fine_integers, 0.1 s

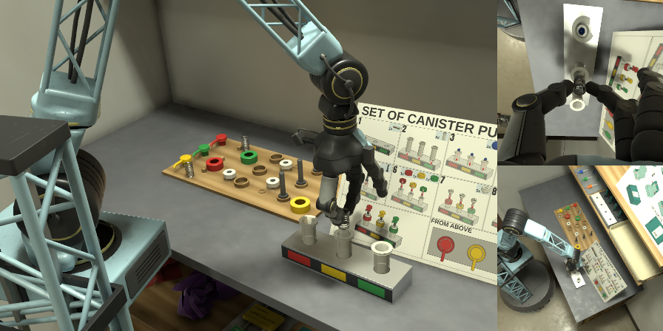R 341 -414 998, 2 -1 -100, 96 -29 2, 17, tips 0 -22 175, 30 99 175, 0 18 177, -30 99 175. Camera -602 -660 1637, 80 37 -48, 37 -92 -10
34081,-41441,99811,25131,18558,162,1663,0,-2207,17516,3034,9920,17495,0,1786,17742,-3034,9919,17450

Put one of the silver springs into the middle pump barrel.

34085,-41448,99701,25119,18547,143,197,0,-1192,17169,3034,9899,17507,0,248,17132,-3034,9459,17669
